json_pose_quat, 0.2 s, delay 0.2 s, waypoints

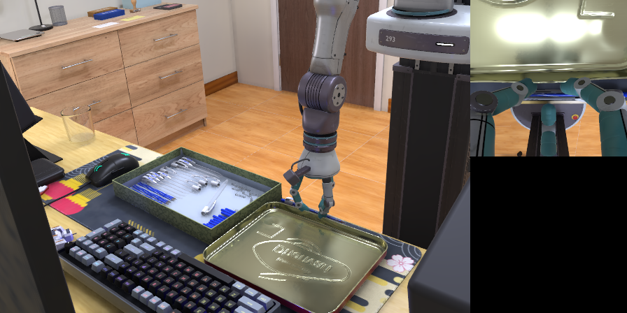R 468 -5 22, 8 0 -100, -50 -87 -4, 27, tips 0 -20 123, 17 10 123, -17 10 123. Camera 1137 428 538, -65 -61 -45, -66 75 -8
{"arm": {"position": [0.468, -0.005, 0.022], "rotation": [0.010, -0.965, 0.259, -0.040], "gripper": 0.027, "thumb": [0.000, -0.020, 0.123], "index": [0.017, 0.010, 0.123], "middle": [-0.017, 0.010, 0.123]}}

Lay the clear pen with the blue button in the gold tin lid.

{"arm": {"position": [0.468, -0.005, 0.012], "index": [0.018, 0.010, 0.123], "middle": [-0.018, 0.010, 0.123]}}
